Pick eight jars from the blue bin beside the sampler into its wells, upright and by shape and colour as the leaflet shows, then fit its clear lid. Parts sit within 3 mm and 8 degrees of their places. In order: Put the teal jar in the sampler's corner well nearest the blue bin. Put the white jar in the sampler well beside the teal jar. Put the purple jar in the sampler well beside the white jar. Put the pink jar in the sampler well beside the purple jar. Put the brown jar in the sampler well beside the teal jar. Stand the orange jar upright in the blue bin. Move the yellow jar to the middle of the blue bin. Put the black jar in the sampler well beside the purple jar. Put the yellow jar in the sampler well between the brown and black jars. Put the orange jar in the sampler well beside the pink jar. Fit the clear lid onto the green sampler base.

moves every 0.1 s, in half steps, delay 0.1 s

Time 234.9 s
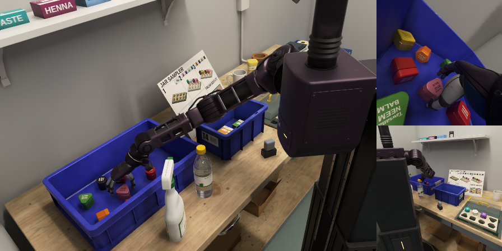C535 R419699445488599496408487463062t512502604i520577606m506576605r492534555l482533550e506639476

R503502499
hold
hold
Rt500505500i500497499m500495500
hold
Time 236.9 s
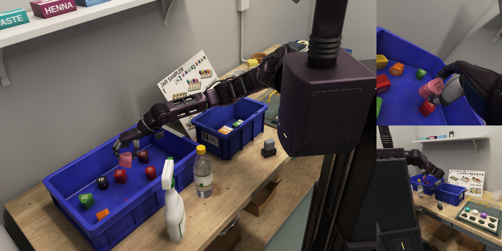C535 R426670462464591480410461483039t513513604i520564605m505565605r492533552l483533547e522637499

R577448598488530523500
R582458593495532515500r500500498l500501498
R587468593501534504500
R593476593503538497500
R596480590506540489500r500501499l500501499e596492509
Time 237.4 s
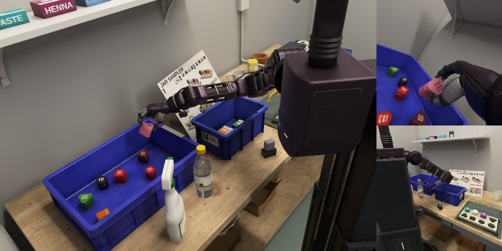C535 R447657488447584487416448511039t513513604i520564605m505565605r492533549l482534544e551638511

R599484587507540485500e589486507
R601488583506540481500e582480507
R603490582503540478500
R604492580501540477500t500519496r500501499l500501499
R613496583499542477500
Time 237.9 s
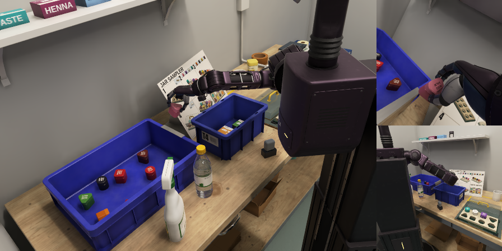C535 R474653512459591508418459540039t513513604i520564605m505565605r492534548l482535543e575634514

R656496608492554474500
R693496629486564474500e622476453
R682496612485558482500r499501499e607478447
R647498584488546492500e577492446
R625502568490538499500e555520438
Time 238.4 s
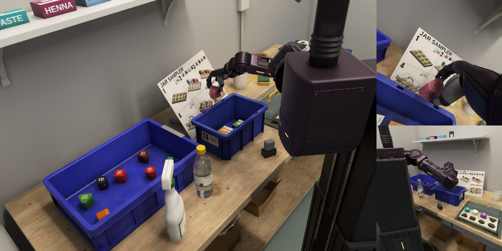C535 R516652540481597512440478577039t512513604i520564605m505565605r492536547l482535543e601629505

R620504562490538503500
R624506559492538506500e540520439
R629508556494536506500e527524439
R628514552496534507500e522520446
R625518549497532508500e510528453
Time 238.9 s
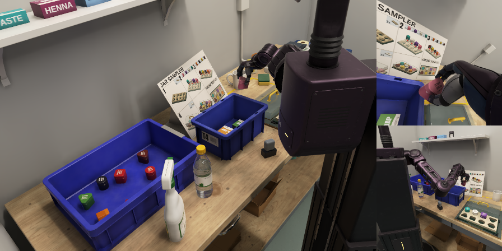C535 R549653557479597511469483594039t512513604i521564605m505565605r491536547l482535542e613634489

R624522546499530504500e505524461
R621526541499528502500
R623532537499528497500e507504479
R625536536500526494500e496512488
R620542532499522491500e495508496
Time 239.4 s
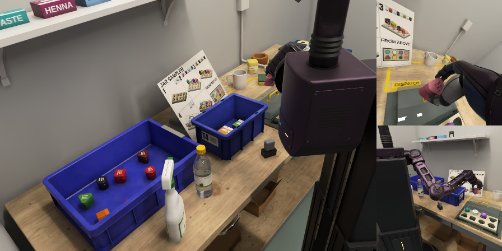C535 R582660569480597514495484599039t512513604i521564605m505565605r491536547l482535542e616637479

R621548530498522489500
R617552527497520484500
R616554527498520482500t502518496i498491498m501489497
R612562525496522482500
R602570522495524484500
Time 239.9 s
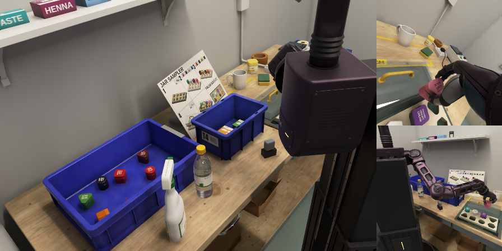C535 R615674578494599514512487598039t512513604i521563605m505565605r491536547l482535542e616636481

R566570512498520487500
R532562505499514491500
R509534499499508496500
hold
R497500497
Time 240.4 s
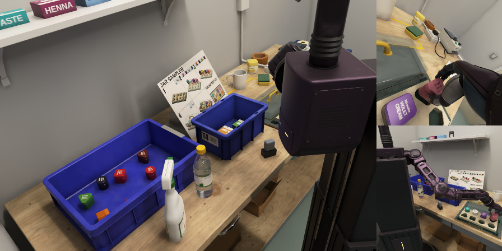C535 R627688581503599512524488596039t512513604i520563605m505564605r491536547l482535542e612637487

hold
hold
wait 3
R499498497
R499500497
R496504499
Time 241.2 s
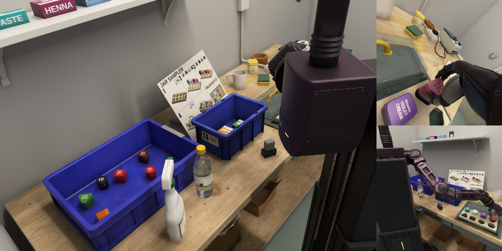C535 R627689581503599512524488596039t512513604i520563605m505564605r491536547l482535542e611637487

R496508499499498497500
R496510499497498497500
R497510497
R499510497
R499510497
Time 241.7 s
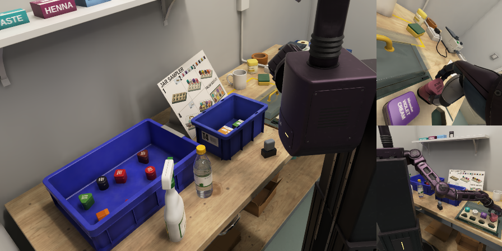C535 R627691581504599510523489597039t512513604i520563605m505564605r491536547l482535542e610637488

R497508497
R497508497
R499510497
R496510499
R497508497
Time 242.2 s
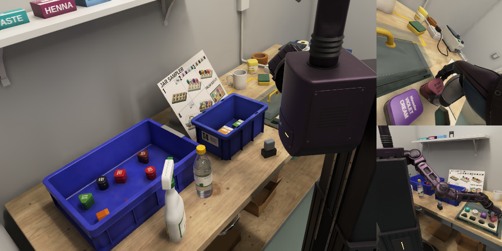C535 R627695581504599510523489597039t512513604i520563605m505564605r491536547l482535542e609638489

R497506497
R499506497
hold
hold
Rt502514498i498493499m501492498
Rt500505500i499498500m500497500
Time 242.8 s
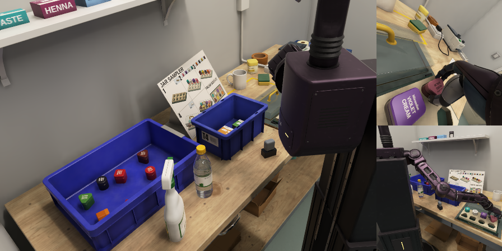C535 R627696581504599510523489597039t513512604i520563605m505564605r491536547l482535542e608638490

Rt500499500i500501500m500501500
Rt500497500i500503500m500503500
Rt500495500i500505500m500505500
Rt500489500i500513500m500512500r500499503l500499503
R497498497t500492500i500511500m500510500l500499502
Rt500496500i500506500m500506500r500499506l500499504
Rr500499503l501498503
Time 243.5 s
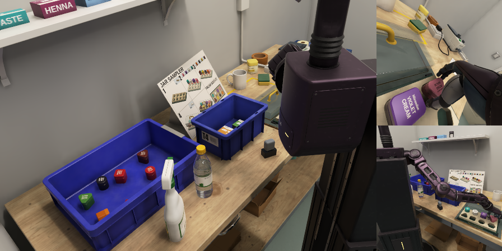C535 R627696581504599510523489597061t512502604i520575605m505576606r491535549l481535544e608638490

Rr500500502l501498503
R497492497r500500502l501499502
R497466497500498500500
R493436496500492500500r500500502l500500502
R471406492500482500500r500500502
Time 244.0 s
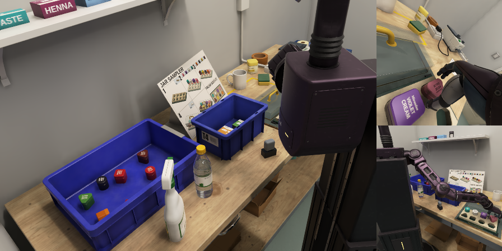C535 R627694581504599510522489597062t512502604i520576605m505577606r491534553l482533548e609638489

R446392486500472500500e536478474
R414404479500466500500e516498478
R390426475500464500500e503508484
R374446472499464502500
R369466470497464501500
